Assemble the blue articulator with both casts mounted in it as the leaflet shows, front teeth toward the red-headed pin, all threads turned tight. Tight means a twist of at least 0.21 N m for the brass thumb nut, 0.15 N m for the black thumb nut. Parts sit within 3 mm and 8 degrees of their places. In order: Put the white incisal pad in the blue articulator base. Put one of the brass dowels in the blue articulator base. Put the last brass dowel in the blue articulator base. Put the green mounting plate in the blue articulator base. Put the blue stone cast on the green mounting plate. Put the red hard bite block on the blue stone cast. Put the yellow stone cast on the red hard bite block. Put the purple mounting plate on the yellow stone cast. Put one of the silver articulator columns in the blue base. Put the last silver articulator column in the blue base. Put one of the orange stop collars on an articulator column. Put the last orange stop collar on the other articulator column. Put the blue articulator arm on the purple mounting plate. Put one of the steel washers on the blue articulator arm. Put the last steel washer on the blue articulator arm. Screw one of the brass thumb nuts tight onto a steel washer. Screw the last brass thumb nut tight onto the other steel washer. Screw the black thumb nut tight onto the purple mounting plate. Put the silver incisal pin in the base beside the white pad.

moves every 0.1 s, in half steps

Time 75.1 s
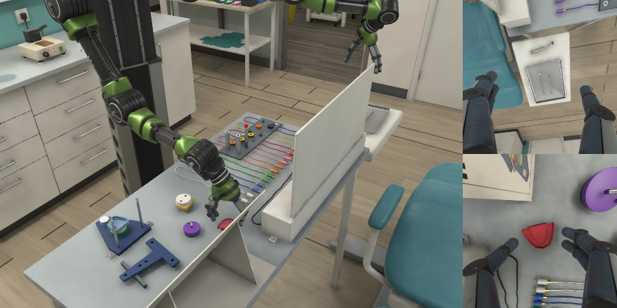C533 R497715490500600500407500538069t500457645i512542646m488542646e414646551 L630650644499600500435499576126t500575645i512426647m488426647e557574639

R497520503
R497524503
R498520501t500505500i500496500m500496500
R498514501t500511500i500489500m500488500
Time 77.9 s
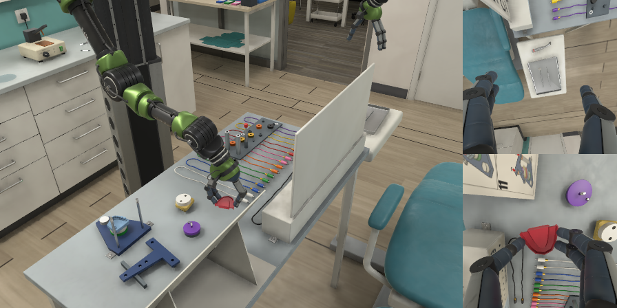C533 R497695490500600500407500538047t500468645i512534646m488530646e415624551 L630626644499600500435499576126t500575645i512426647m488426647e557550639

hold
L493494501
hold
hold
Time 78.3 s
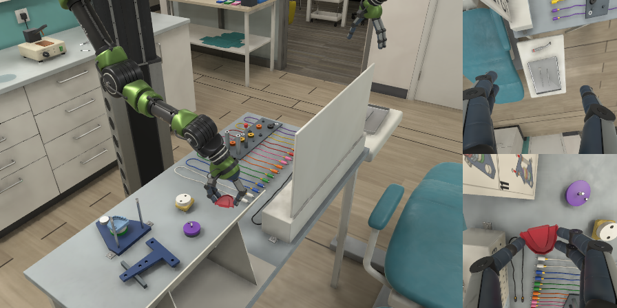C533 R497695490500600500407500538047t500468645i512534646m488530646e415621551 L630625644499600500435499576126t500575645i512426647m488426647e557549639

hold
hold
R493478501500496500500
R487460501500492500500
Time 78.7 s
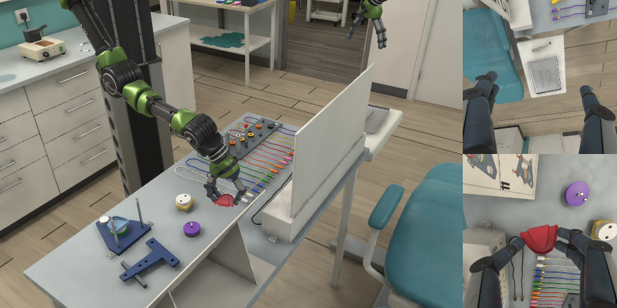C533 R497693490500600500407500537047t500468645i512534646m488530646e415621551 L630625644499600500435499576126t500575645i512426647m488426647e557549639

R470442499500486500500
R451438498500480500500
R421440494500472500500
R396446493500464500500
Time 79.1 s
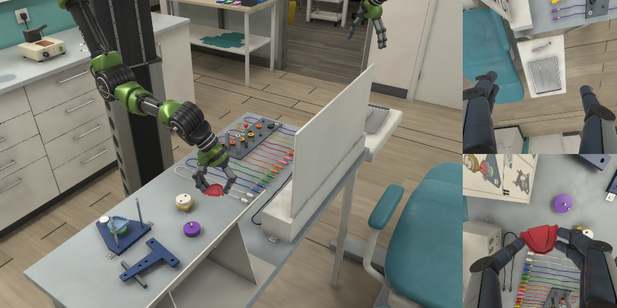C533 R487682489500600499403500523047t500468645i512534646m488530646e408625553 L630625644499600500435499576126t500575645i512426647m488426647e557549639

R375458490502456499500
R363468489503452500500
R358478488501448502500
R356486490501446502500
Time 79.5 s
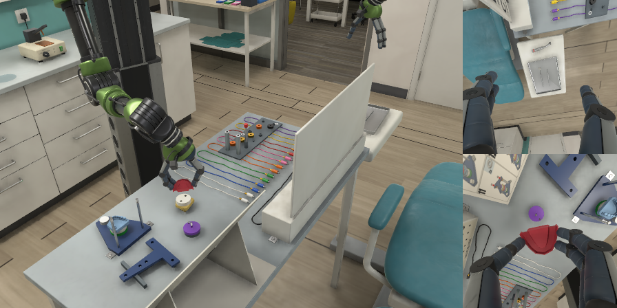C533 R463677488500600499400500493047t500468645i512534646m488530646e396630556 L630625644499600500435499576126t500575645i512426647m488426647e557549639

R356492490501444502500
R355496488501444502500
R355504488501444502500
R358514488501446502500
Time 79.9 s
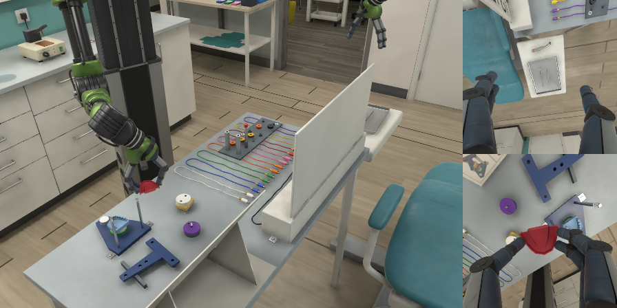C533 R437676486501600499409500459047t500468645i512534646m488530646e386633557 L630625644499600500435499576126t500575645i512426647m488426647e557550639

R366530489498450501500
R380544490497454500500
R403562494496462498500
R425574496497466500500
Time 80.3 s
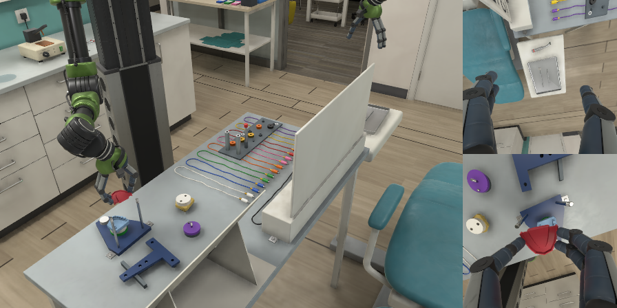C533 R417685484502600497423500436047t500468645i512534646m488530646e381634558 L630625644499600500435499576126t500575645i512426647m488426647e557550639

R448582498501472504500
R468580496505478506500
R483570499505486503500
R492554499504492502500
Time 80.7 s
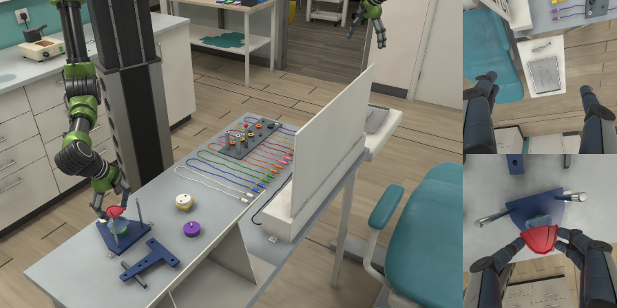C533 R412699484500600500432500427047t500468645i512534646m488530646e380633555 L630625644499600500435499576126t500575645i512426647m488426647e557550639

R496532501
hold
hold
hold
